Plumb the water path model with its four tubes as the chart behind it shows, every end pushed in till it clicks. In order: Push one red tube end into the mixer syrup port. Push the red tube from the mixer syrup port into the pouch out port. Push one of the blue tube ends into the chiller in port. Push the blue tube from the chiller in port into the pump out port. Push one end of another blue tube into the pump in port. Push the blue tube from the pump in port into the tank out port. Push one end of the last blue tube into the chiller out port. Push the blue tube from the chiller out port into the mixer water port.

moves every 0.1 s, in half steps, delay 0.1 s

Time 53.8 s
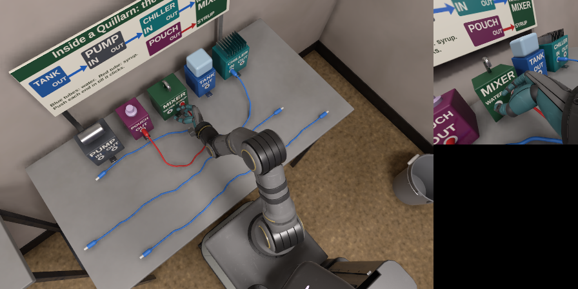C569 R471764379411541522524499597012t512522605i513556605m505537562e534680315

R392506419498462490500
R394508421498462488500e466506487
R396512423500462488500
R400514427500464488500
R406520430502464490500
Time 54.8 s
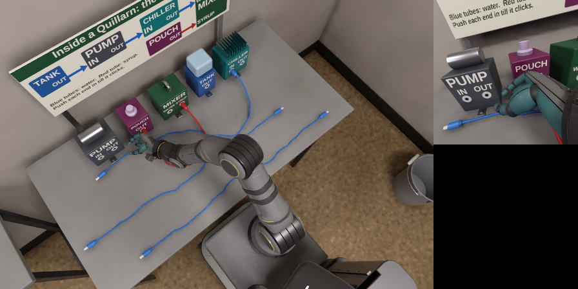C569 R430771348419554477472500596012t512522605i513556605m505537562e521686314

R423526444504468492500
R433522452504472492500
R449516463502478494500
R465510473500484496500
R482506486
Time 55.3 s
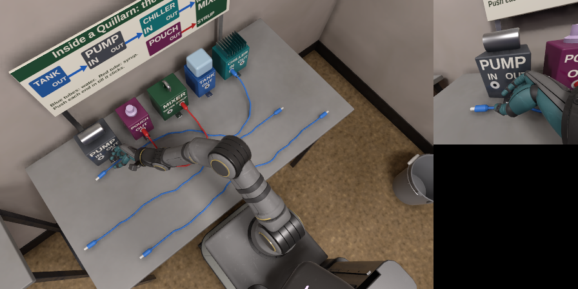C569 R416776338429560463453500589012t512522605i513556605m505537562e515693316

R492502494500496500500
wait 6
R502498502
hold
hold
R502498500
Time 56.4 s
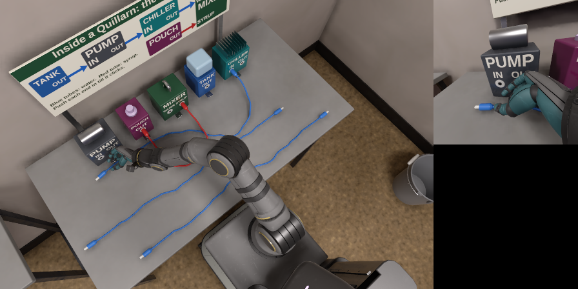C569 R415777337430560461451500587012t512522605i513556605m505537562e514695317

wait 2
R496504498500502500500
R490512496500504500500
R482524492500508500500
R478532487500510500500
R476536487500510500500
R478536485
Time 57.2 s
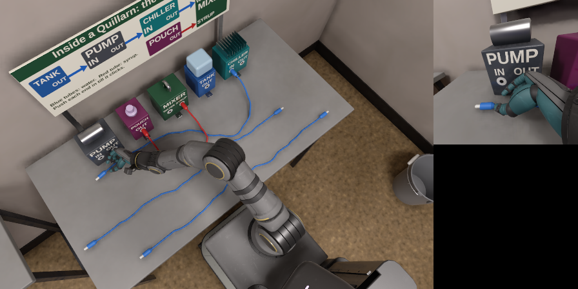C569 R412781335429560463455500589012t512522605i513556605m505537562e509698314

R484530488500504500500
R490522492
R496512496
hold
R500502498
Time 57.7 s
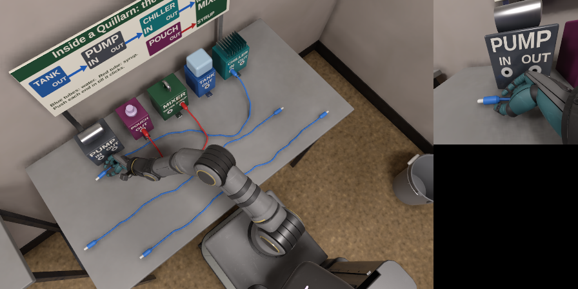C569 R409786333428560465457500590012t513522605i513556605m505537562e506701313

hold
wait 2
Rt499505500i500496500
hold
Rt499505500
Rt499505499i500496500
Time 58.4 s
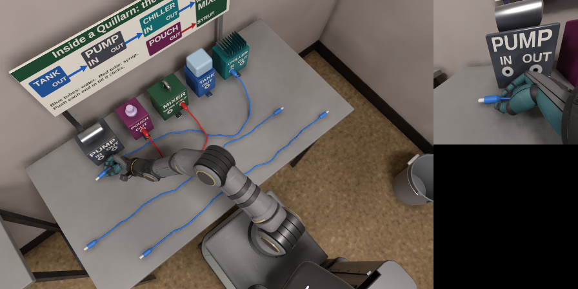C569 R409786333428560465457500590006t514526605i513553605m505537562e505701312

Rt499505499i500496500
Rt499505500i500496500
Ri500495500
Rt499499500i500495500
Ri501494500
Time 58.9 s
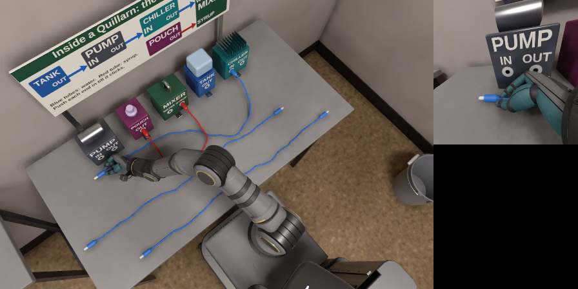C569 R409786333428560465457500590000t514530605i513549606m505537563e505701312

Ri501493499
Ri501493499
Ri501493498
hold
Rt499509498i501492497m500500499
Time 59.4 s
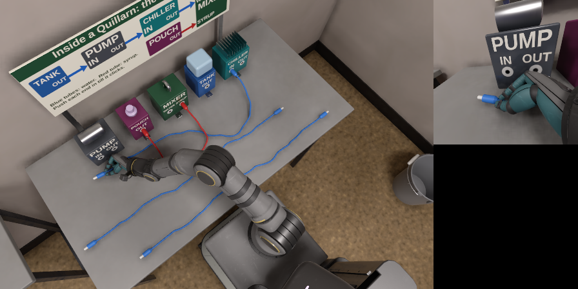C569 R409786333428560465457500590000t514527605i514543605m505537563e505701312

R500496500i501492497m500500498
R502490500m500500497
R502478500500504500500t499510497i501491497
R506466500500508500500
R510454498500514500500m500500498
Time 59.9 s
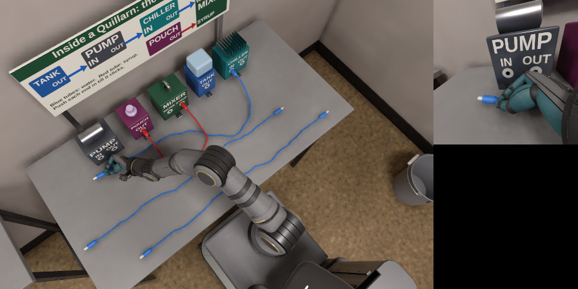C569 R409784333428560466457500591000t514528605i514543605m505537560e506700312

R518448496502522500500i502491497m500500498
R524446491502530500500m500500498
R530452491502540498500
R536458491500546498500e494452404
R542468489500550498500
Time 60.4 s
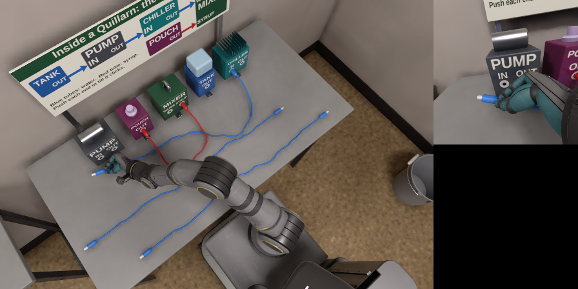C569 R413774332423561482478500597000t514528605i515543606m505537557e506689298

R546474489500550500500
R550484487500550498500m500500501
R554490487500550498500
R556496487500550498500
R556498487500550498500
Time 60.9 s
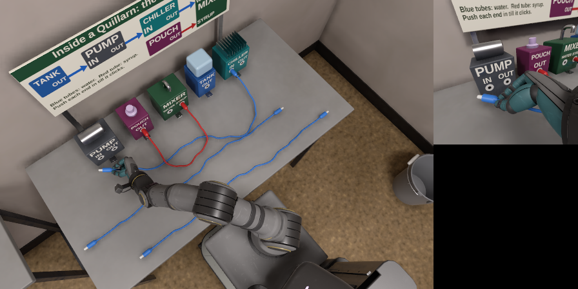C569 R422770330421561506508500600000t514528605i515543606m505537558e505684286

R554498489500550498500
R548500489500550498500
R540500493500550498500
R528504499498550498500
R512506508498550498500
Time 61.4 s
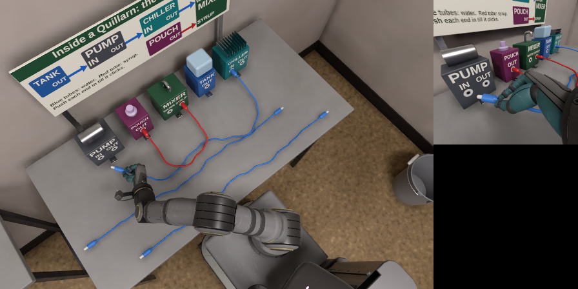C569 R432770329429562535544500590000t514528605i515543606m505537558e505684279

R498510514498550498500
R486512518498550498500m500500499
R481514521498550498500
R479514523498550498500
R479514523498546498500m500500499
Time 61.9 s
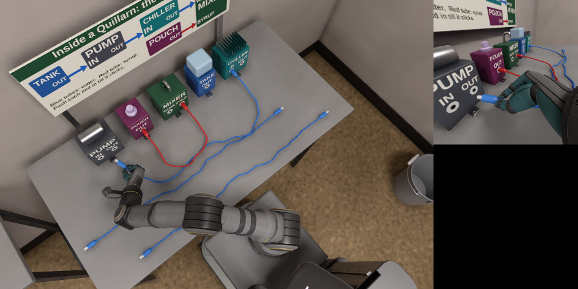C569 R430773332446563556572500569000t514528605i515543606m505537557e497694281

R481512521500542498500
R484510518500534500500
R490508512500524500500
R494504508500514500500
R498502504500508500500
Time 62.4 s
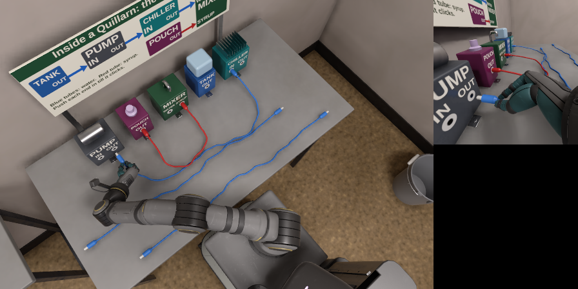C569 R428775336460564566586500552000t514528605i515543606m505537557e491705283

hold
hold
hold
hold
R496498510496500498500
R494498518
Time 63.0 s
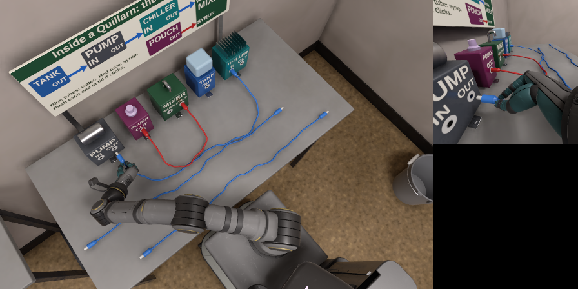C569 R427775336462564567587500550000t514528605i515543606m505537557e490708283

R491498522496502498500
R491498520
R490498516
R492498512
R492498512
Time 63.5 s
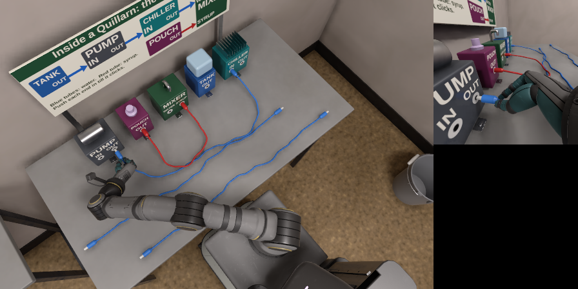C569 R425775340463565566587500549000t514528605i515543606m505537557e490710285

R494500510
R496500508510494508500
R498502506522490515500
R500504506533486523500
R500504506537486527500m500500501
